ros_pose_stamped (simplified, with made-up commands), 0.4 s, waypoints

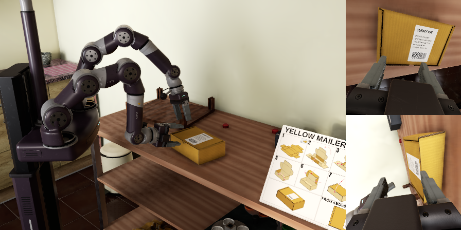R 505 50 142, 79 55 -25, -21 -14 -97, 70. L 529 201 163, 22 -15 -96, 54 -81 25, 70. Base. Camera 538 -1521 845, -3 93 -36, 100 2 -3
right_pose: {position: {x: 0.5046, y: 0.0496, z: 0.1418}, orientation: {x: -0.700, y: 0.367, z: -0.283, w: 0.544}}
right_gripper: {position: 0.0703}
left_pose: {position: {x: 0.5289, y: 0.2008, z: 0.1634}, orientation: {x: 0.947, y: 0.292, z: 0.081, w: 0.107}}
left_gripper: {position: 0.0701}
base: {forward: 0.0000, left: 0.0000, turn_left: 0.000}

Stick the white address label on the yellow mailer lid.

right_pose: {position: {x: 0.5067, y: 0.0471, z: 0.1436}, orientation: {x: -0.700, y: 0.366, z: -0.283, w: 0.544}}
left_pose: {position: {x: 0.5171, y: 0.2167, z: 0.1695}, orientation: {x: 0.948, y: 0.292, z: 0.078, w: 0.104}}
base: {forward: 0.0001, left: -0.0001, turn_left: 0.000}
